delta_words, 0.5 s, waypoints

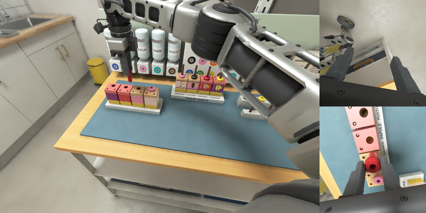R -120 255 453, 0 100 0, 15 0 99, 27. L -449 190 -74, 0 100 0, -63 0 78, 64. Base. Head -20 45. Camera 445, 0 71 71, 100 0 0

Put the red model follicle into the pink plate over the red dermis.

R left 23 down 19 away 3 tipaway 0 close 10 L near 1 tipaway 0 E501500
